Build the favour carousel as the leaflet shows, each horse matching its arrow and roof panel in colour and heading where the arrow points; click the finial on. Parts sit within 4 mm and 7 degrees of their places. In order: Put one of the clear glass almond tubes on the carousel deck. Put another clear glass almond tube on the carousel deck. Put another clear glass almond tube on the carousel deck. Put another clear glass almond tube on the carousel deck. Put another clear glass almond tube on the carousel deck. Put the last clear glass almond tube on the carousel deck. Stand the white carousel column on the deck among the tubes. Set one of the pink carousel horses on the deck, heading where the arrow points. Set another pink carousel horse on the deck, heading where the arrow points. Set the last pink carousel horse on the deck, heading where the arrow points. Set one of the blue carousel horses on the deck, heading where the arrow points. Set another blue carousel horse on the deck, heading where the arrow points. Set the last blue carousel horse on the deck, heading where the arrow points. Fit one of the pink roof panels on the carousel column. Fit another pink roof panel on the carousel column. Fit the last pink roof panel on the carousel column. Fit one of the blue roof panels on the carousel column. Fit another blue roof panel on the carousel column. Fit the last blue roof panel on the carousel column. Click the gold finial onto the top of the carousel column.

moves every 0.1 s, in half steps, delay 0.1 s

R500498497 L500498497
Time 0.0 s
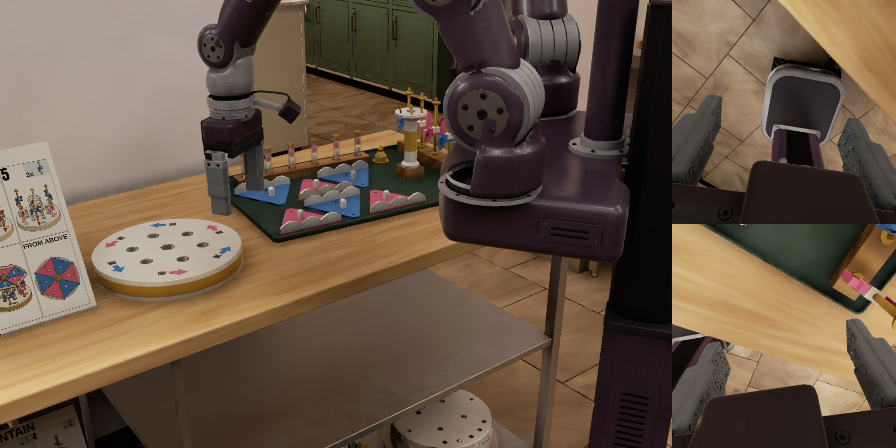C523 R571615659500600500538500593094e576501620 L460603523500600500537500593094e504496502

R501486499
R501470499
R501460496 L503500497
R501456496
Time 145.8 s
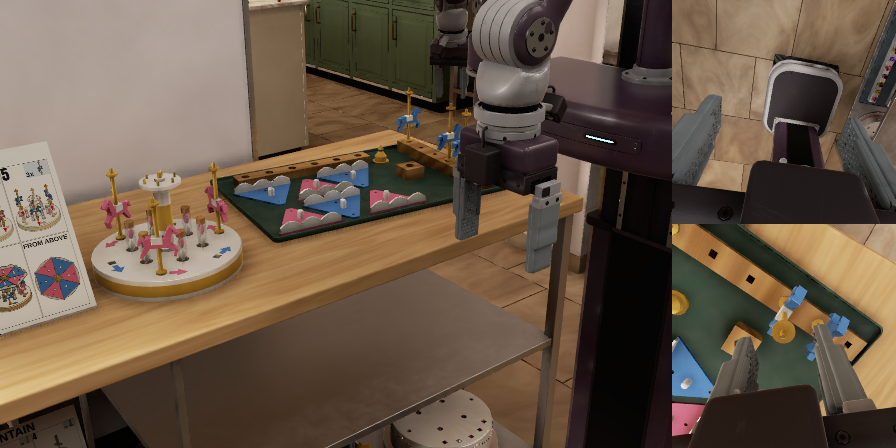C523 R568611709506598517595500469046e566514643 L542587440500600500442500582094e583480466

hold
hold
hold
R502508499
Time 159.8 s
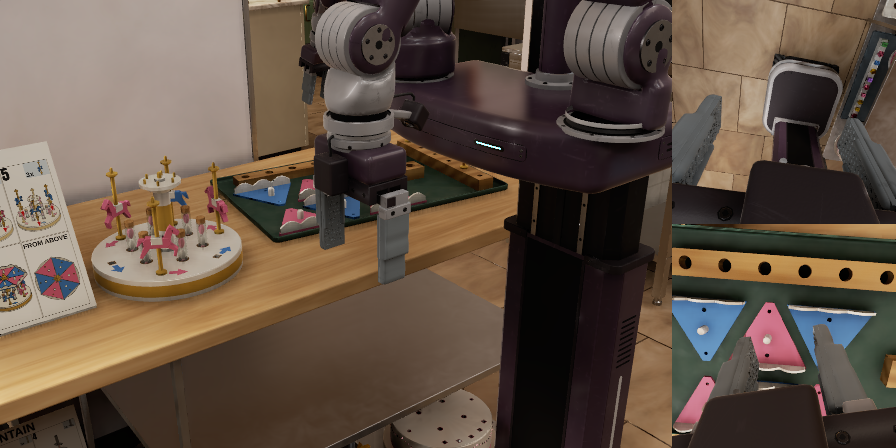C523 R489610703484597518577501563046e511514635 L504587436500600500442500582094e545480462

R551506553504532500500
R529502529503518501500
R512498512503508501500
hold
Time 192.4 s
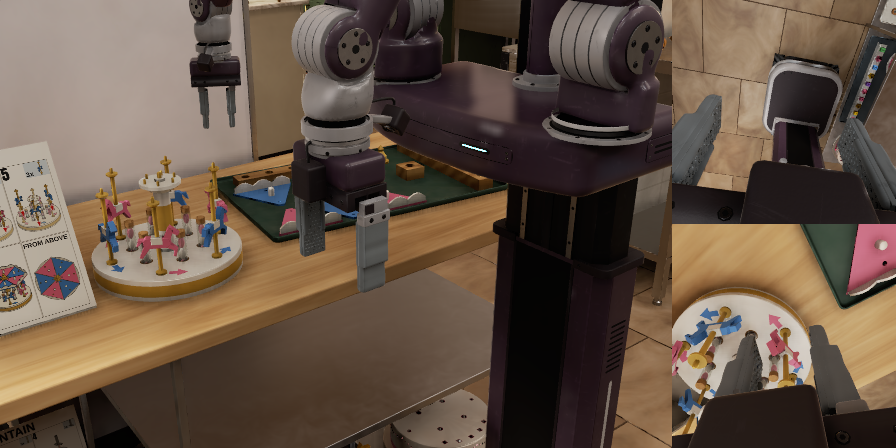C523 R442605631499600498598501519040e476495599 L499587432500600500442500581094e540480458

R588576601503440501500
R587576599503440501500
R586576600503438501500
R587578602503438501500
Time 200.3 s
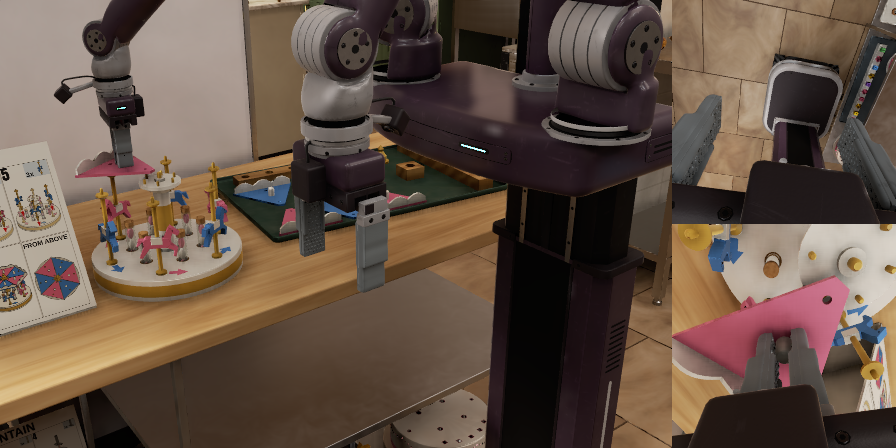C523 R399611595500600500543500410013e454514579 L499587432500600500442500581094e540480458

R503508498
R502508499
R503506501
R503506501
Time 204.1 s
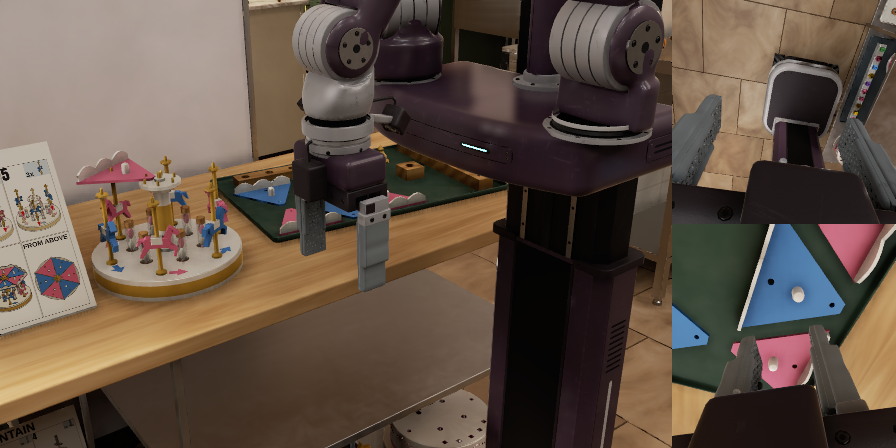C523 R500634655499600499587501451040e505511625 L499587432500600500442500581094e540480458

R601560556502484499500
R569540538503488498500
R539520519
R519508508
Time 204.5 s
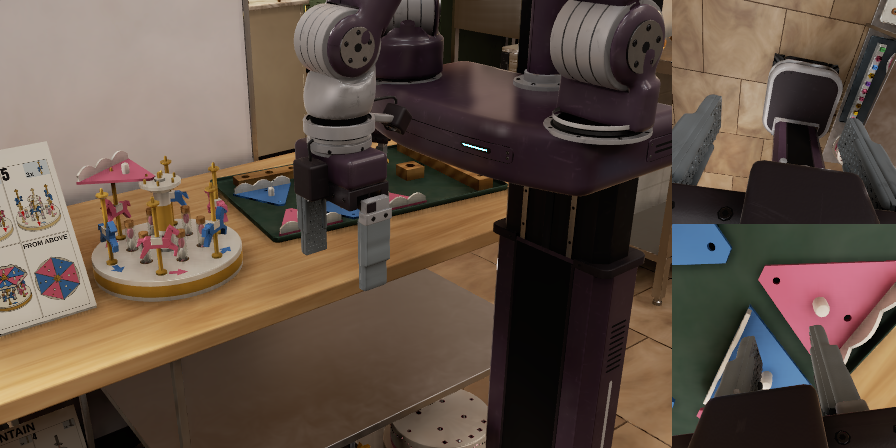C523 R518645666499600499592501460040e519526633 L499587432500600500442500581094e540480458

hold
hold
hold
R501498497500498500500
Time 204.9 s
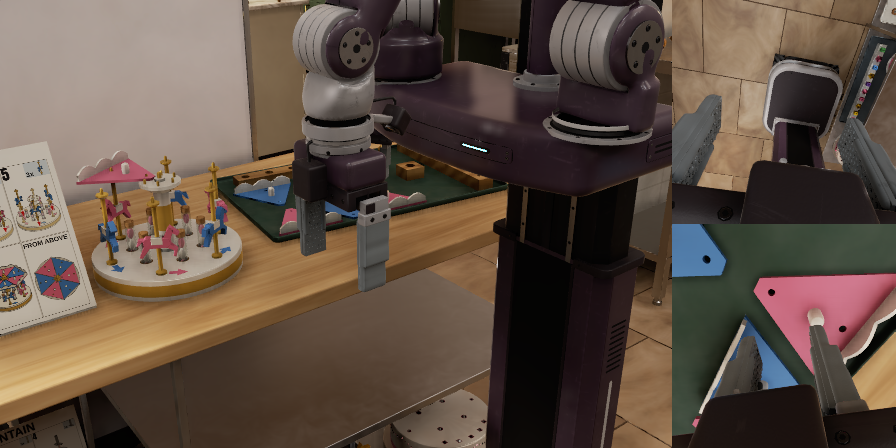C523 R519646666499600500592500460040e521527633 L499587432500600500442500581094e540480458

hold
B498503500
B492511500
B487517500
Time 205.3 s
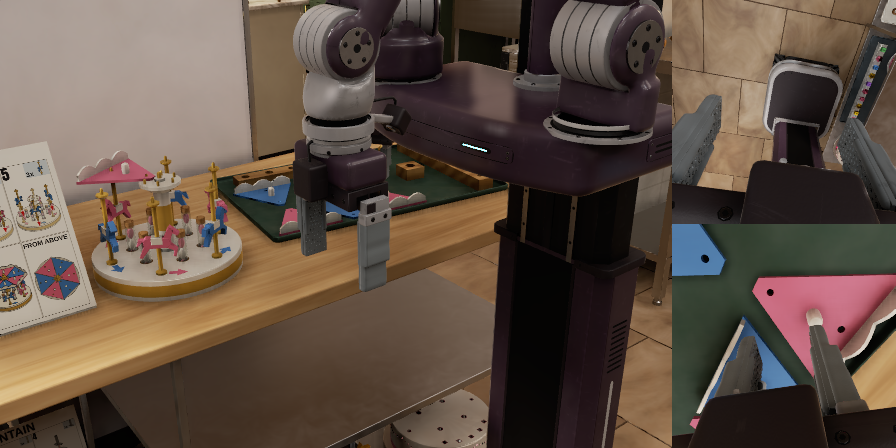C523 R520646666500600500592500461040e521527633 L500587432500600500442500581094e541480458

B489515500
hold
hold
hold
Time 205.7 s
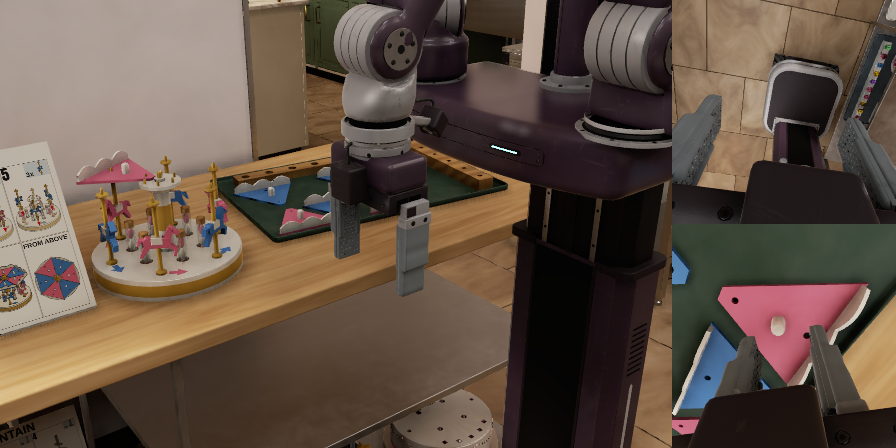C523 R528645663499600500592501461040e528527631 L508587429499600500442499581094e547480456

hold
hold
hold
hold
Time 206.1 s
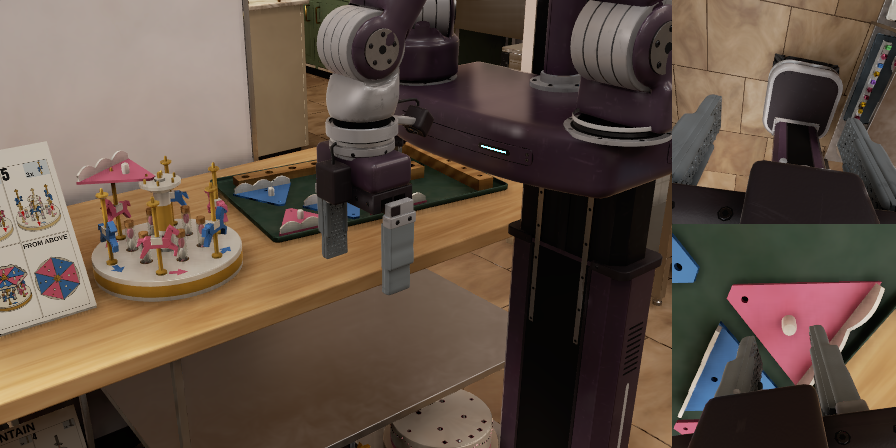C523 R525646664500600500592500461040e527527631 L505587430500600500442500581094e547480456

hold
hold
hold
R500512496
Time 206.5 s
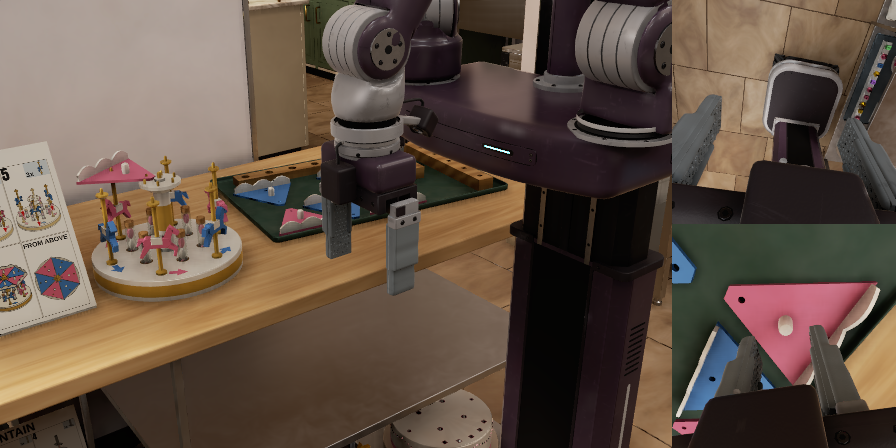C523 R526646664499600500592500461040e528527631 L506587430500600500442500581094e547480456

R500528493500498500500
R499540494
R500544496502498499488
R499536498
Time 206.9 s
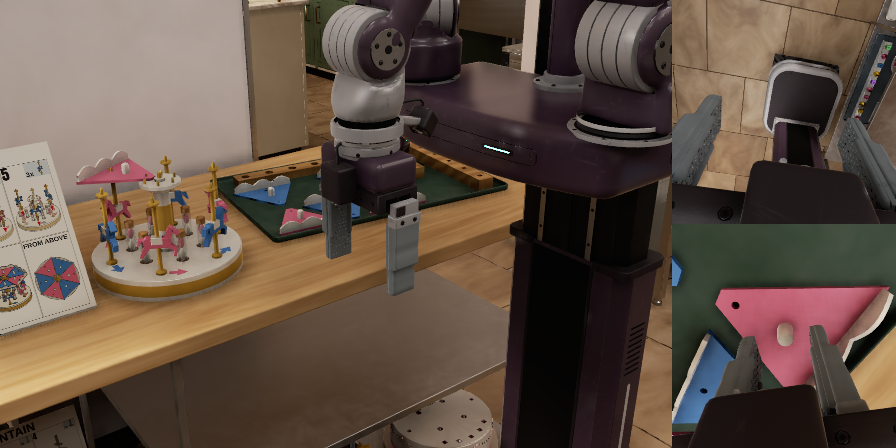C523 R526653663500600499592500462040e527532632 L506587430500600500442500581094e547480456

R499522498
R501508497
hold
hold
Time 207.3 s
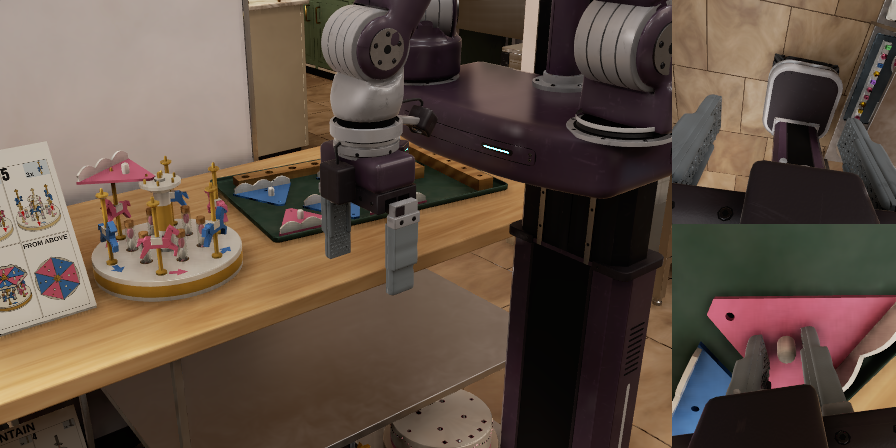C523 R525657663500600500593500462028e527538632 L506587430500600500442500581094e547480456

R502498499500500500479
hold
hold
hold
hold
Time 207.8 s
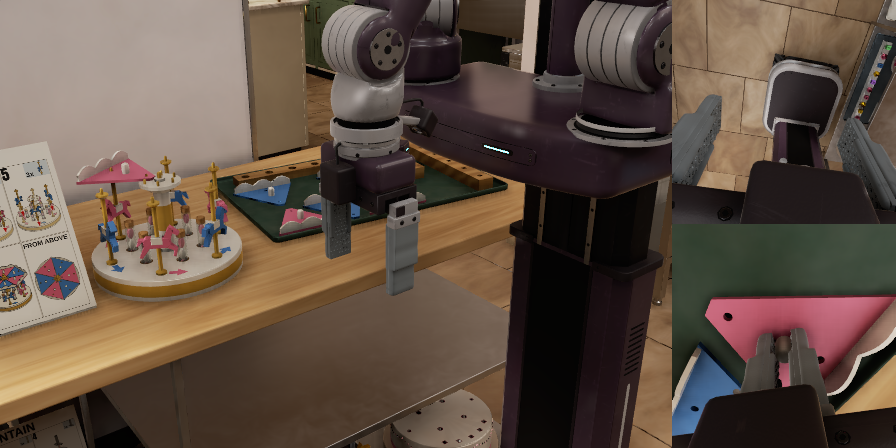C523 R525657663500600500593500462013e527538632 L506587430500600500442500581094e547480456

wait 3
R499498498
hold
hold
R501488497
R501470497
R499440498
R494414494500498500500
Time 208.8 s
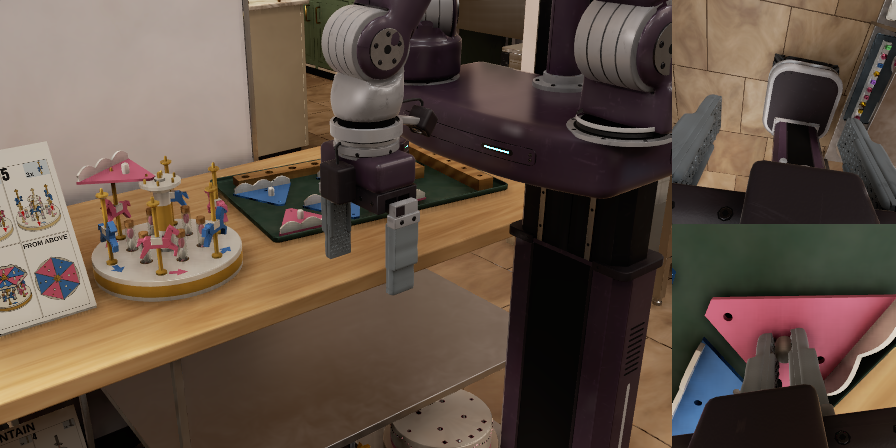C523 R525654663500600500593500462013e527535632 L506587430500600500442500581094e547480456

R474398480500486500500
R451392464498474501500
R424392447497462499500
R404394434497450499500
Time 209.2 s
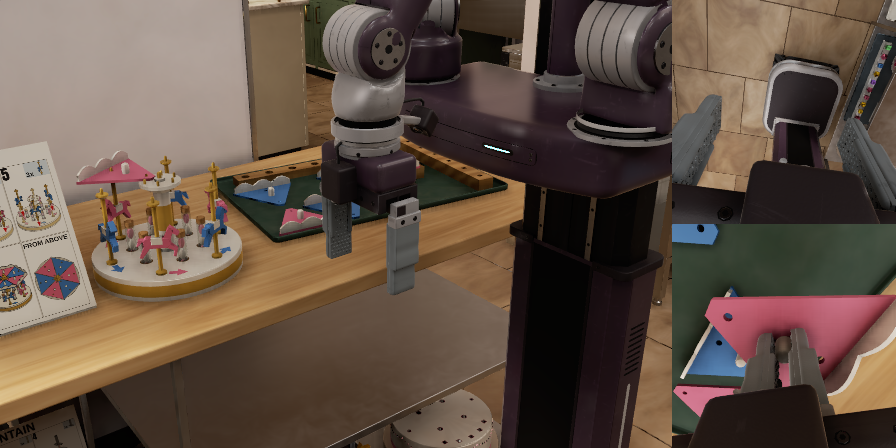C523 R520633659500600501596501472013e523515626 L506587430500600500442500581094e547480456

R398394426497446499500
R395396425496444500500
R395412425497444502500
R396432427497444502500
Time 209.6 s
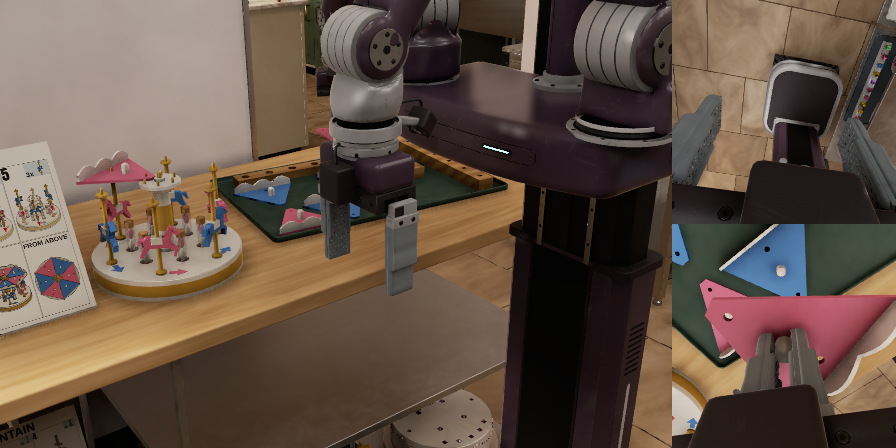C523 R498611644501600501599499511013e510493611 L506587430500600500442500581094e547480456

R395462425496444500500
R393486426498444501500
R394496428498444501500
R396498427498444501500
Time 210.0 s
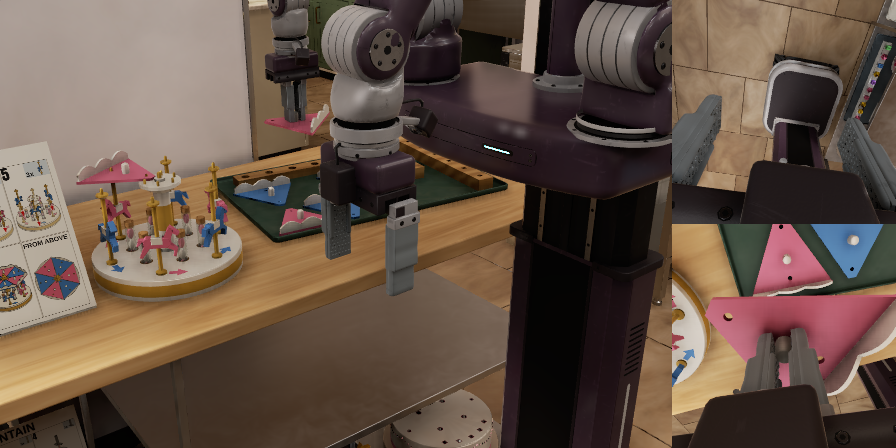C523 R474601628501600501586499550013e498486597 L506587430500600500442500581094e547480456

R395498425498444501500
R395498425497446502500
R396498427498446504500
R402502430499446503500
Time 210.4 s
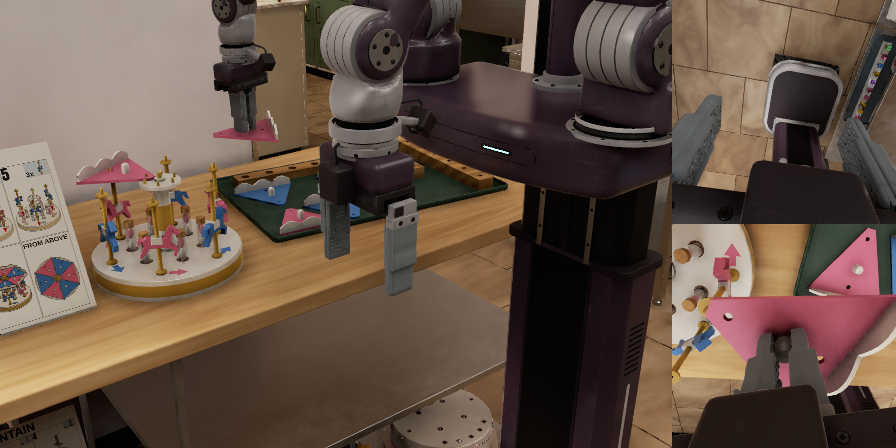C523 R451601612501600501558498581013e486489588 L506587430500600500442500581094e547480456

R419518443498456501500
R442534458498470501500
R467536476499482503500
R489530490
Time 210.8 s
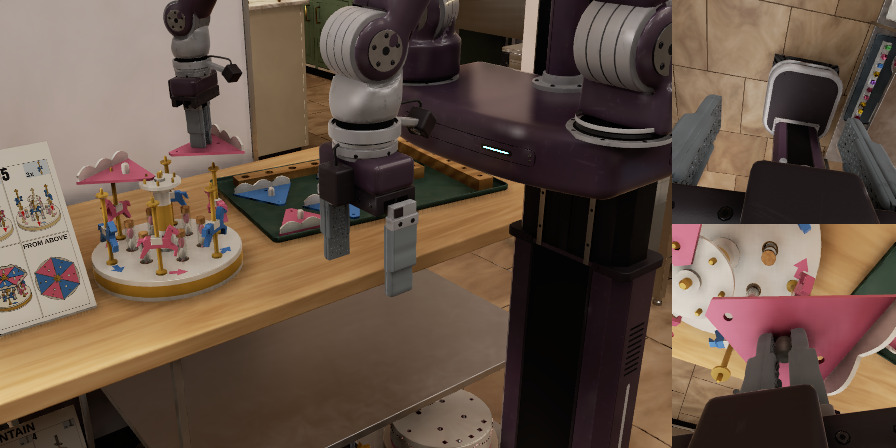C523 R433605599501600501530499596013e475496581 L505587430500600500442500581094e547480456

R501516497
hold
hold
hold
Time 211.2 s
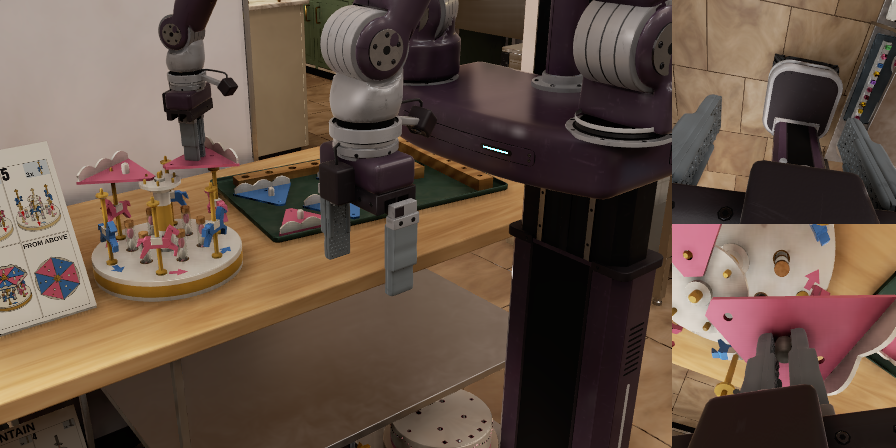C523 R431610598500600501527499596013e473499581 L506587430500600500442500581094e547480456

hold
R504502500500498500500
R506504499
R505506497
R505508497
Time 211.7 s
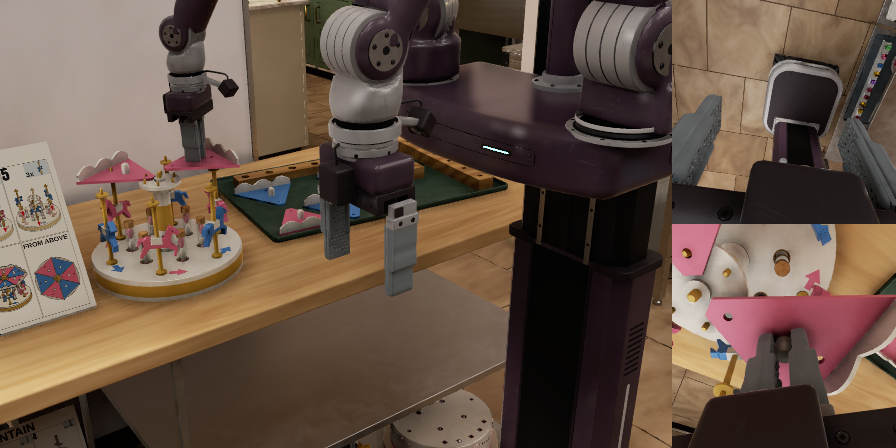C523 R432610598500600501526499597013e472499581 L506587430500600500442500581094e547480456

R503508498
R503506501
R503506501
R503508501
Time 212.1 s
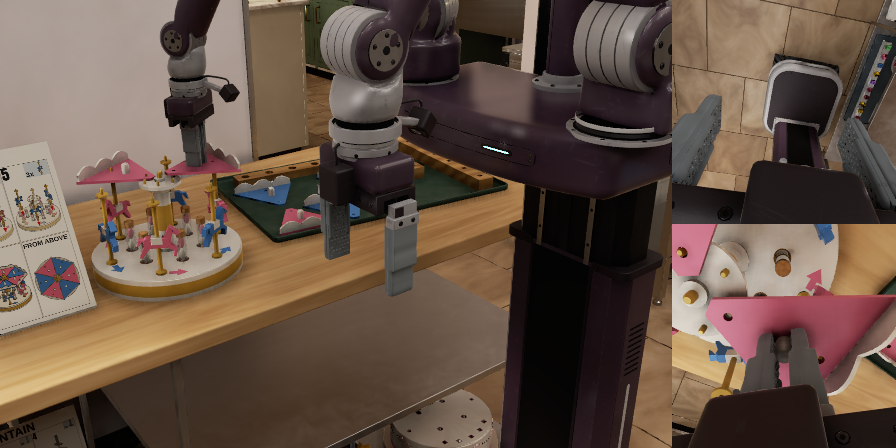C523 R432613598500600501526499597013e472501581 L506587430500600500442500581094e547480456

R502508499
R503506498
hold
hold
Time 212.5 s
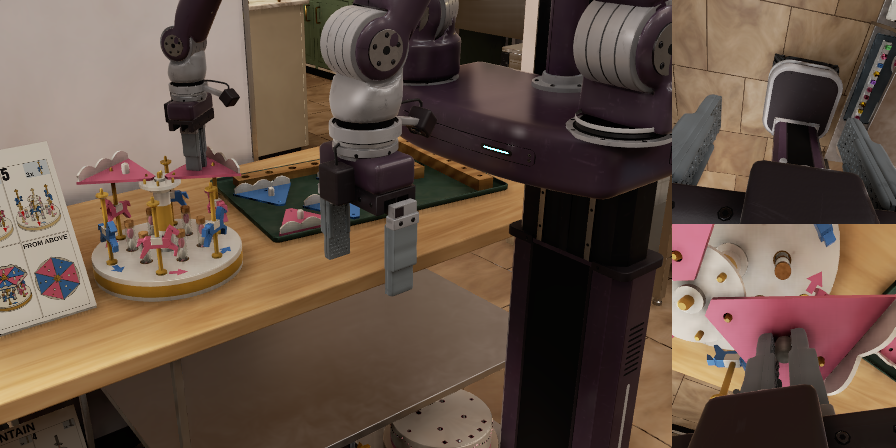C523 R432614598500600501526499597013e471502582 L506587430500600500442500581094e547480456

hold
R504502500500500500527
hold
hold
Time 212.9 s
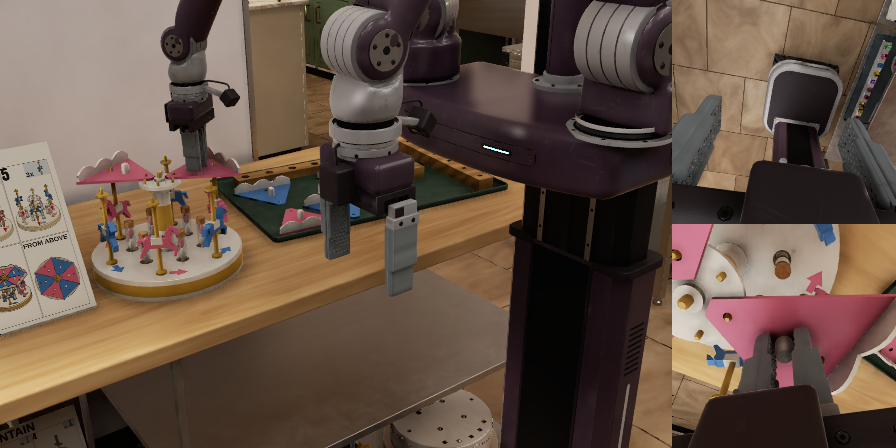C523 R432615598500600501526499597033e471502582 L506587430500600500442500581094e547480456

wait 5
R503496501
hold
hold
R504498500
hold
R503496501
R502486499
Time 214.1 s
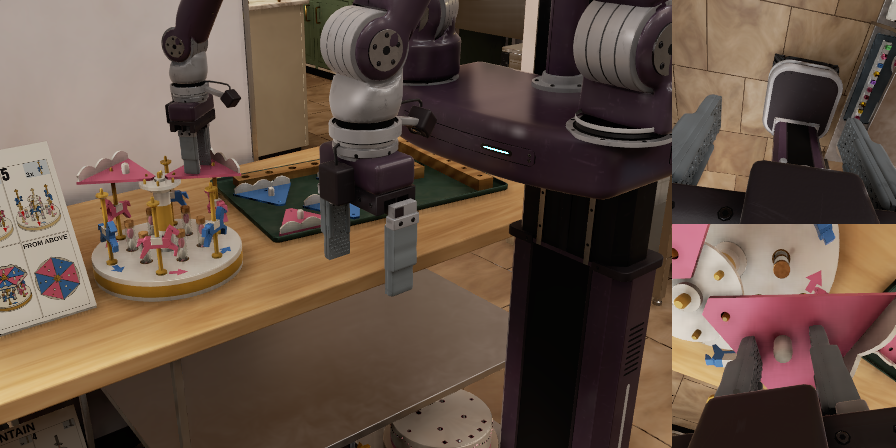C523 R432615598500600501526499597040e471502582 L506587430500600500442500581094e547480456

R502472499
R504444500
R505420501
R512416509
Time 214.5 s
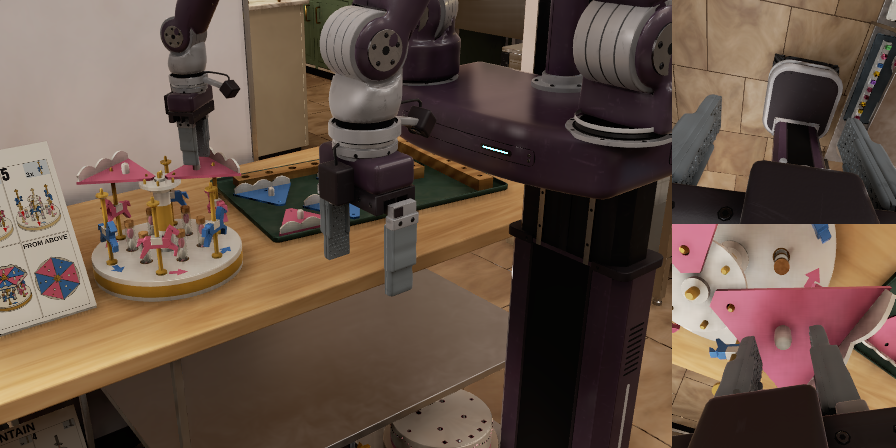C523 R432608598500600501526499597040e473498581 L505587430500600500442500581094e547480456

R526428520
R551456542499498498500
R574484561
R588514573500498500500
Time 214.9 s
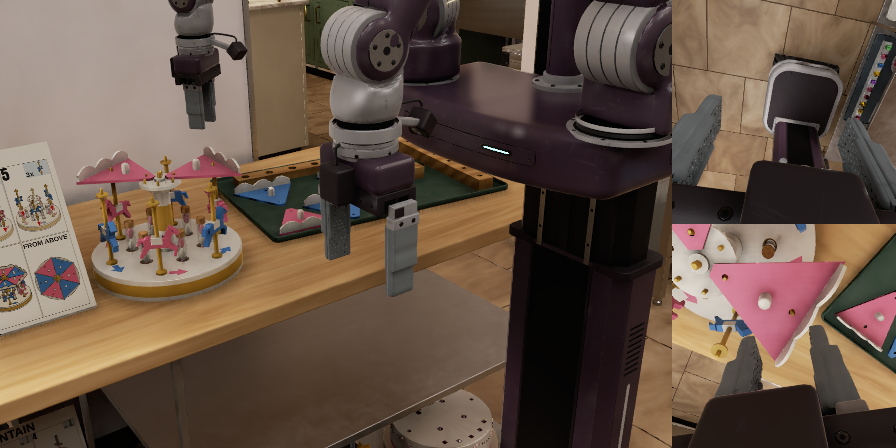C523 R438594603500600501525499597040e482488581 L506587429500600500442500581094e547480456

R594538579500498500500
R597564580
R596586578500498500500
R595600576
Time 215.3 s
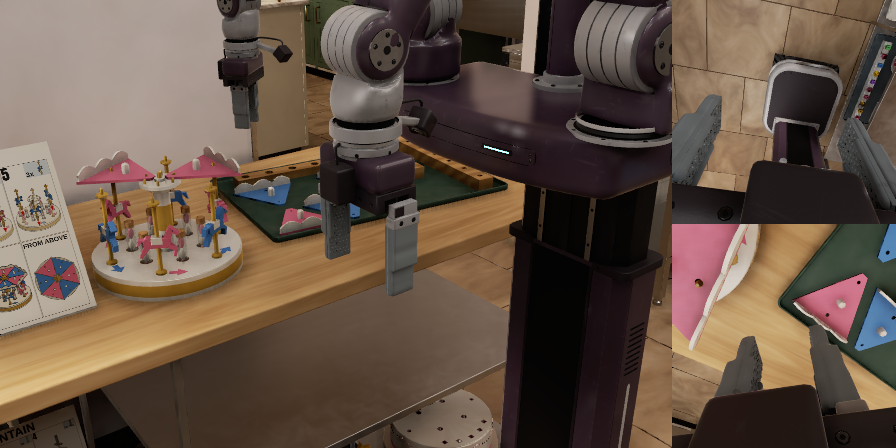C523 R457602620499600500524500597040e489490593 L506587430500600500442500581094e547480456

R590602572502498499500
R572602555
R549600536
R526596517
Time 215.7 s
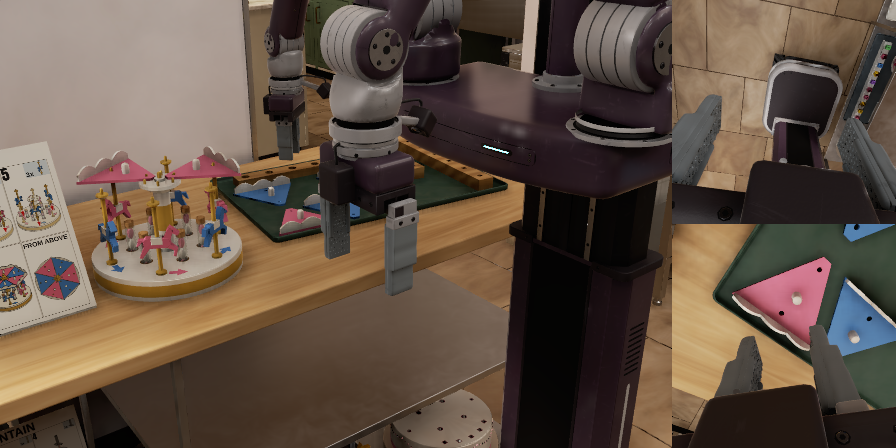C523 R475625636500600499523501597040e493506610 L506587430500600500442500581094e547480456

R509588504
R502564499
R502534499
R503514498
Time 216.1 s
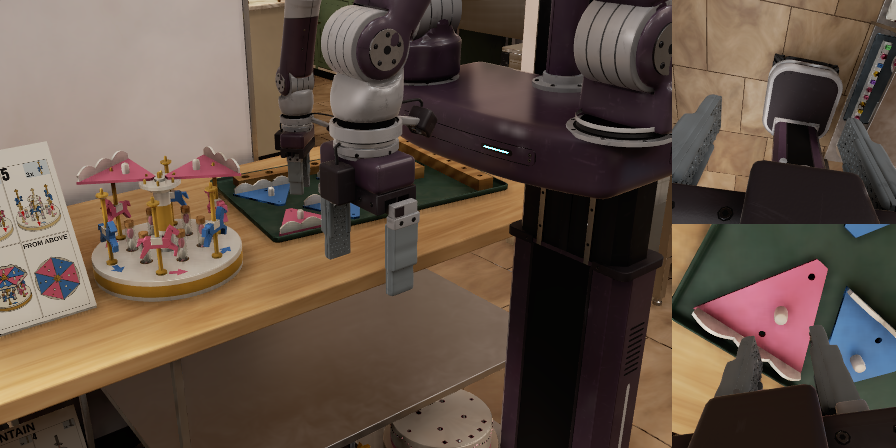C523 R478643638500600499523501597040e492522616 L506587430500600500442500581094e547480456

hold
hold
hold
hold
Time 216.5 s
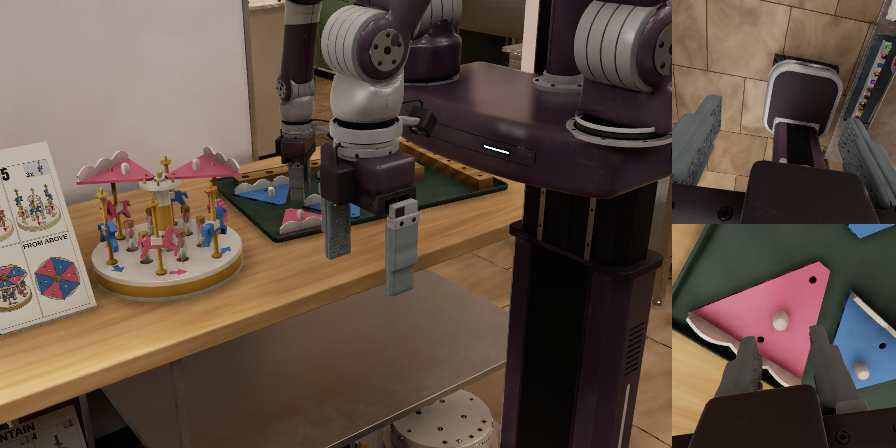C523 R478645638500600500523500597040e492523617 L506587430500600500442500581094e547480456

hold
R500498500
hold
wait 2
R501514497
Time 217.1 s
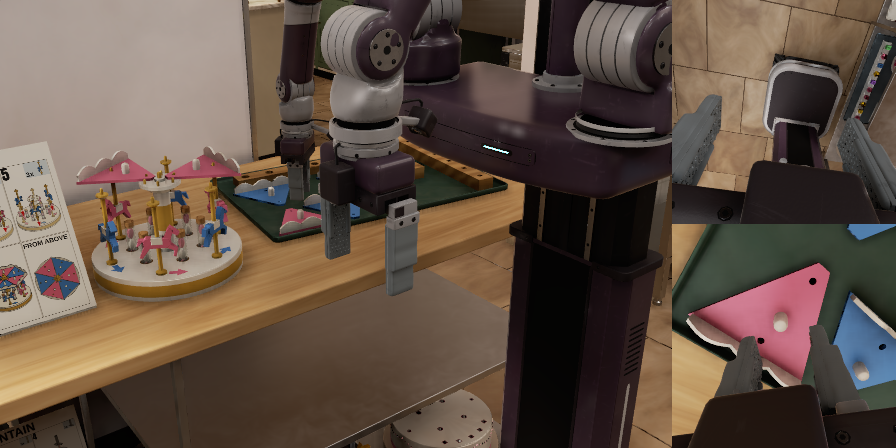C523 R478645638500600500523500597040e492523617 L506587430500600500442500581094e547480456

R500530496500498500500
R500542496
R502546496501498502488
R501538497
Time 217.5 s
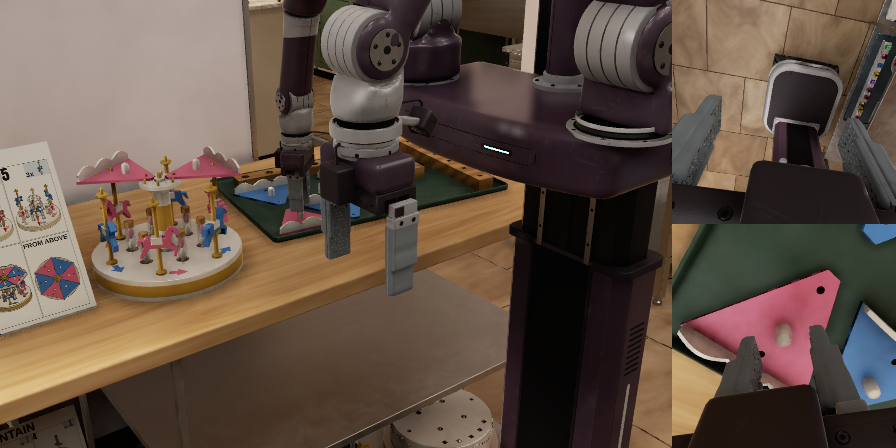C523 R477653638500600500522500598040e491529617 L506587430500600500442500581094e547480456

R502522499
R502508499
R502500499
hold
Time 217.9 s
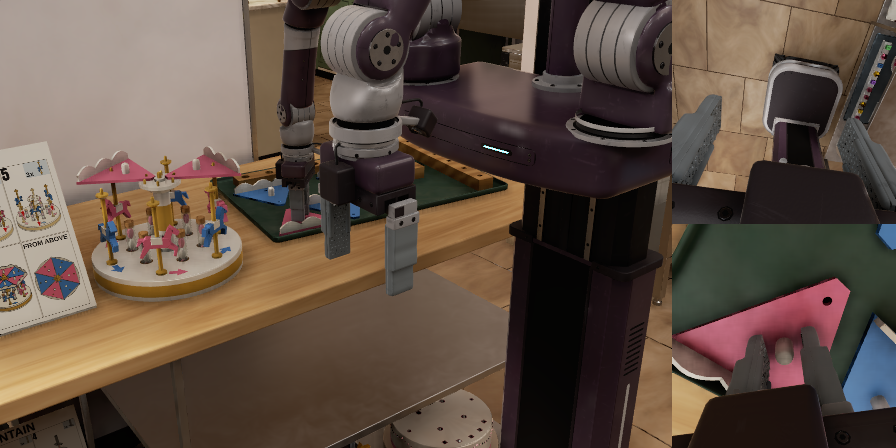C523 R477657637500600500521500598028e491535618 L506587430500600500442500581094e547480456

R502498499500500500479
hold
hold
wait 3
R502488499
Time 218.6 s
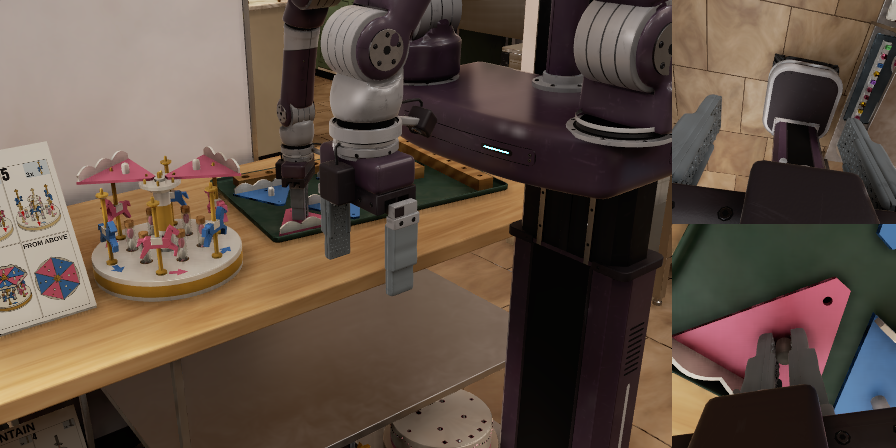C523 R477657637500600500521500598013e491535618 L506587430500600500442500581094e547480456

R502472499
R502442499
R502416499
R502400499
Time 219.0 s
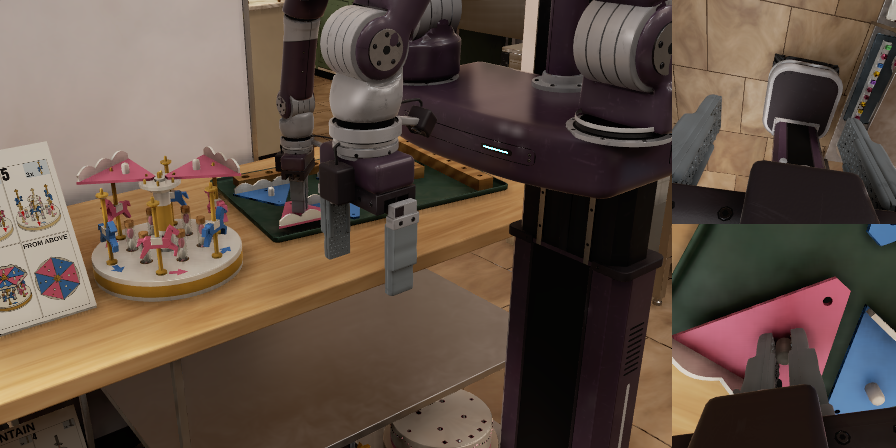C523 R477651637499600501521500598013e491528617 L506587430500600500442500581094e547480456

R502396499
R503396501
R500394500
R491396489499502498500
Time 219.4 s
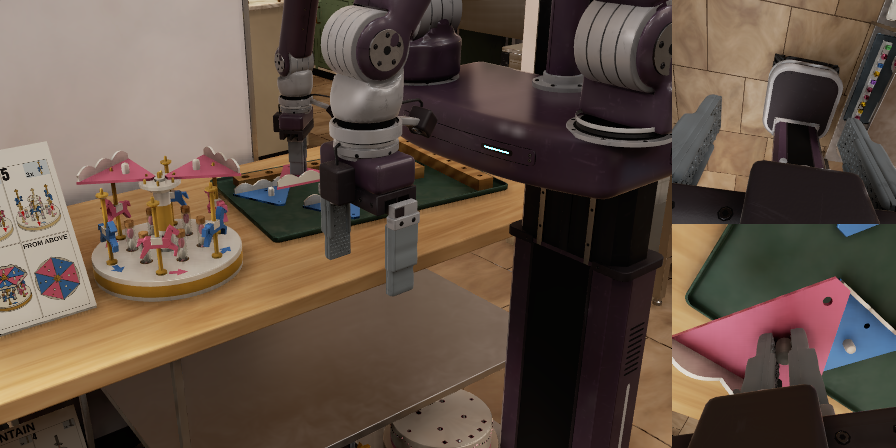C523 R478629637499600501521499598013e494509612 L506587430500600500442500581094e547480456

R477396474499504498500
R455402448497508499500
R436414424497512499500
R423442411498514501500
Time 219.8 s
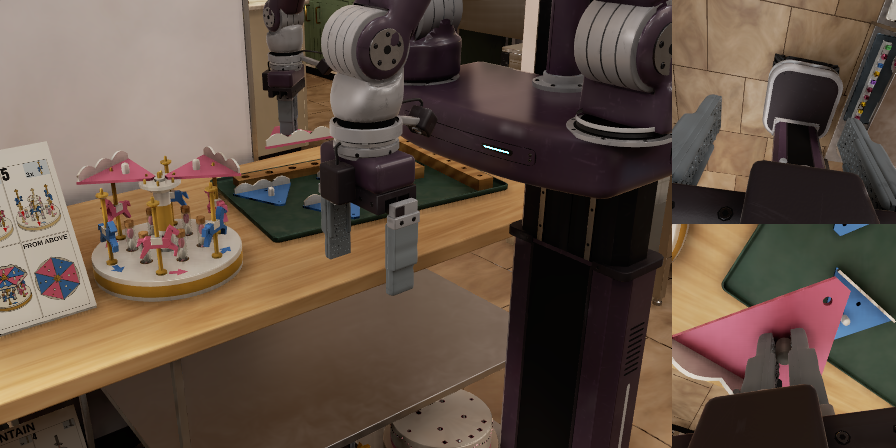C523 R472607631500600501525499597013e496491601 L506587430500600500442500581094e547480456

R420472406498516501500
R420490406498516501500
R418496407497514502500
R419498404497514502500
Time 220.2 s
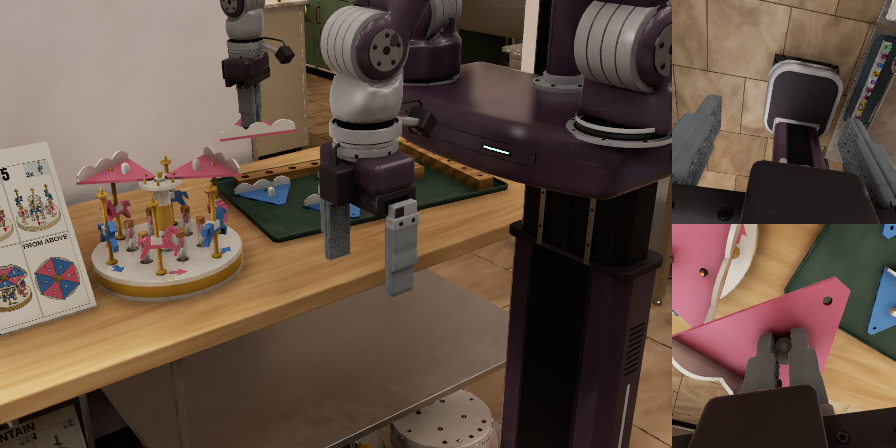C523 R455599611500600502536498593013e489486587 L506587430500600500442500581094e547480456

R419498404498516501500
R419498404498516501500
R419498404498514504500
R419500404498514504500
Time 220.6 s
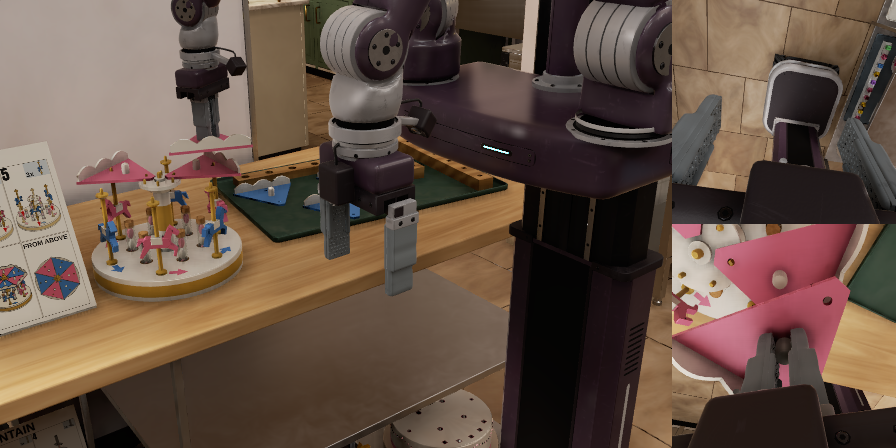C523 R437599590501600501546499589013e479489575 L506587430500600500442500581094e547480456

R425506410498514501500
R441528428498512501500
R459550450499508503500
R479548473
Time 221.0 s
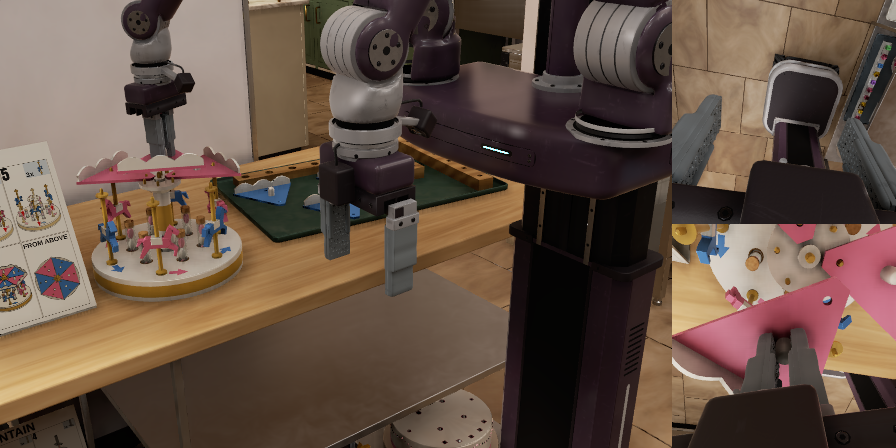C523 R421602572500600501555499584013e470496565 L506587429500600500442500581094e547480456

R494534490499502503500
R503516498
hold
hold
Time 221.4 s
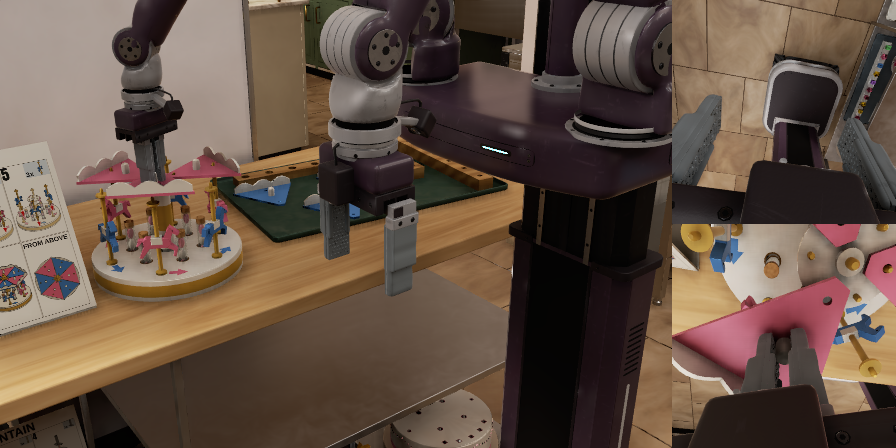C523 R418610568499600500557500582013e466502563 L506587430500600500442500581094e547480456

hold
hold
R501502497
R501506497497500499500
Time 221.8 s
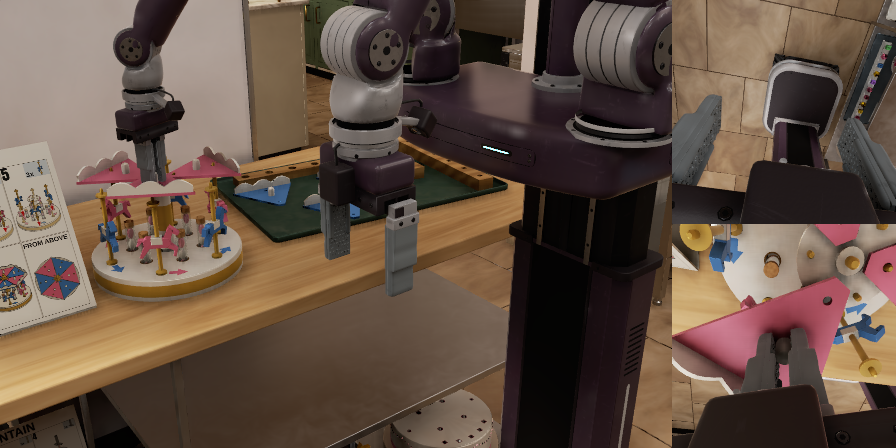C523 R418610568499600500557500582013e466502563 L506587430500600500442500581094e547480456

R502508499
R503508501
R503508501
R502508499
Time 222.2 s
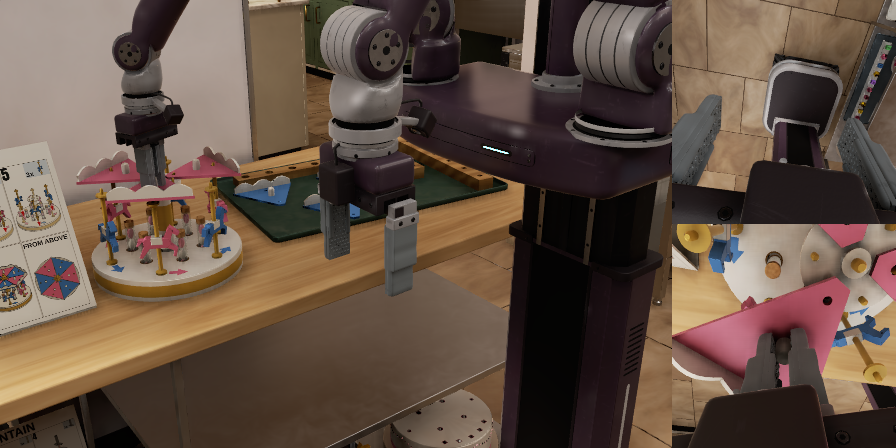C523 R418612568500600499557501582013e465504564 L506587430500600500442500581094e547480456

R502508499
R503508501
hold
hold
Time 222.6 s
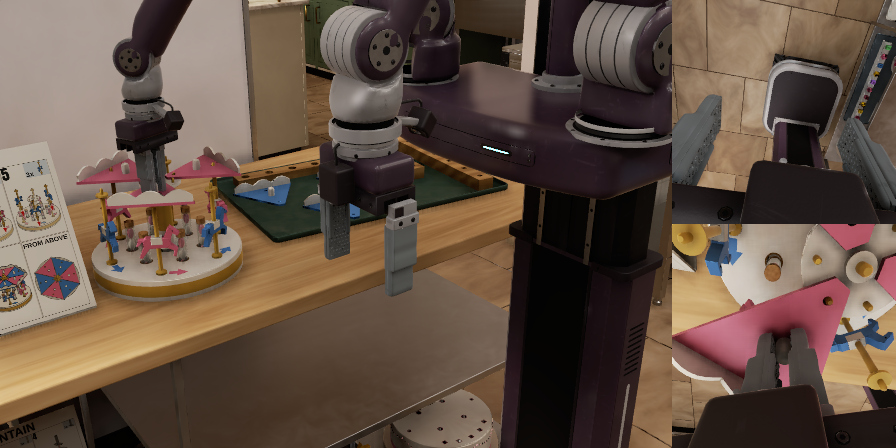C523 R418614568500600499557501582013e464506564 L506587430500600500442500581094e547480456

R503500498500498500527
hold
hold
hold
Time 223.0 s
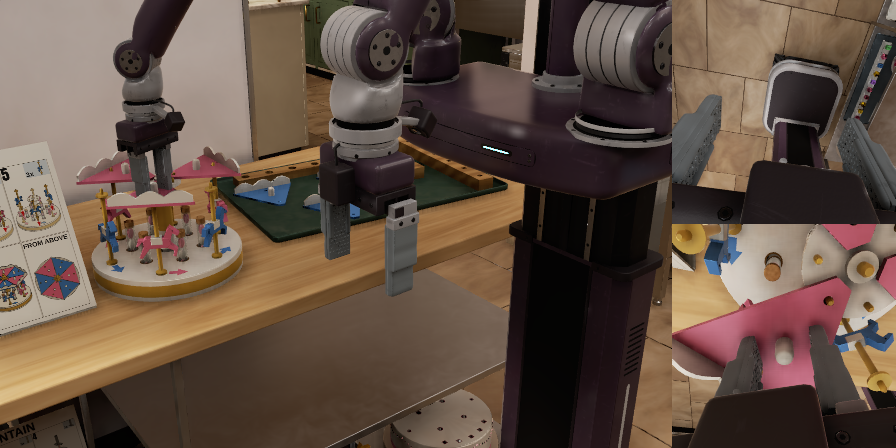C523 R418615568500600499556501583040e464506564 L506587430500600500442500581094e547480456

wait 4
R504496500
hold
hold
hold
R503486501
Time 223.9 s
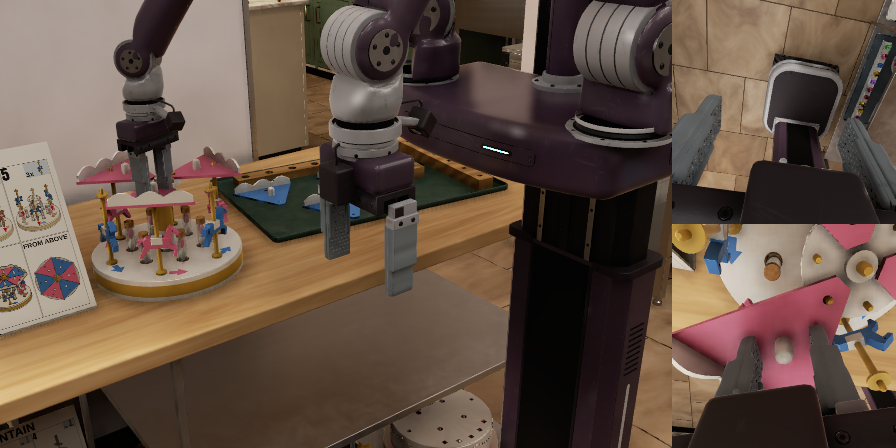C523 R418615568500600499556501583040e464506564 L506587430500600500442500581094e547480456

R503468501
R502438499
R505416501500504500500
R517416513500514500500
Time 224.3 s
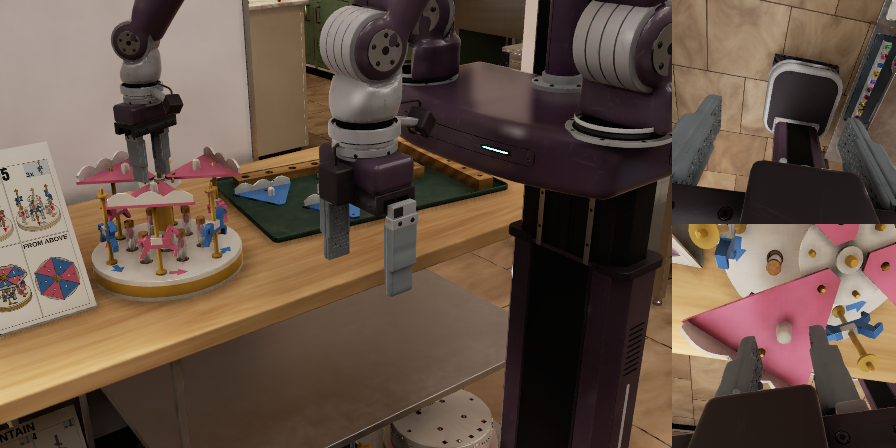C523 R418605568499600499556501583040e467501563 L505587430500600500442500581094e547480456

R531430528500526500500
R554460552499550498500
R576484573501570497500
R589496587501582497500
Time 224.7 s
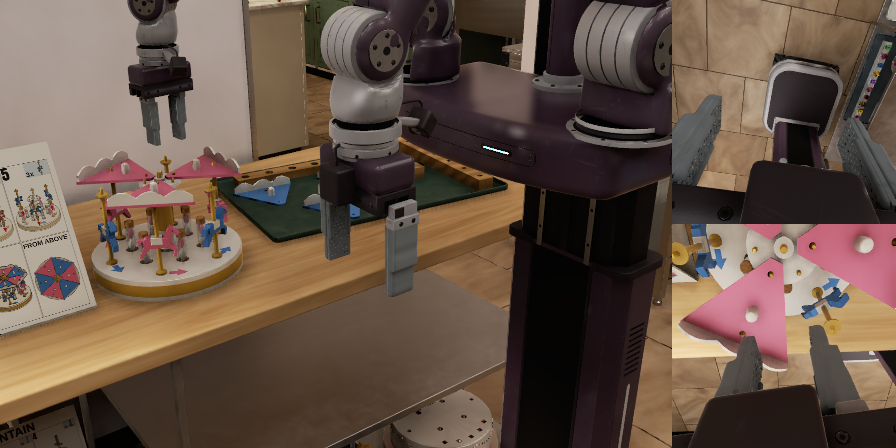C523 R426593577499600499578501563040e475489567 L506587429500600500442500581094e547480456

R592498592502586499500
R597498591502588499500
R596500590501588497500
R594510591501588497500
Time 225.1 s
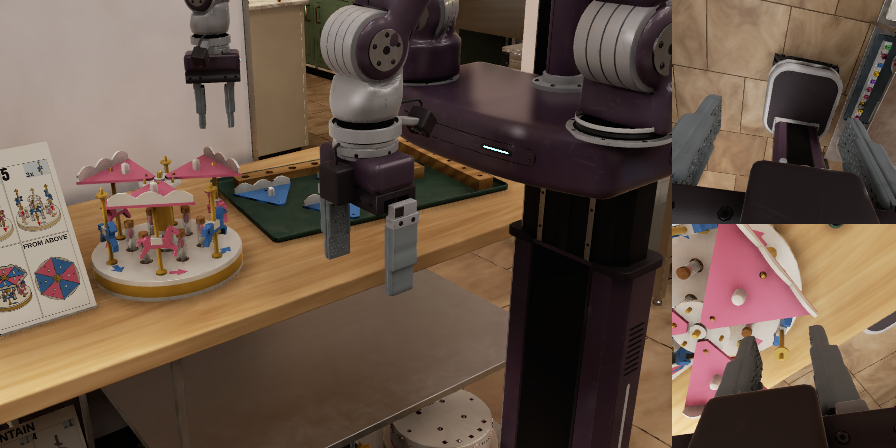C523 R446593597499600499600501503040e486483577 L506587430500600500442500581094e547480456

R595526592502588499500
R595556592502588499500
R597586591501588497500
R595602592501590497500
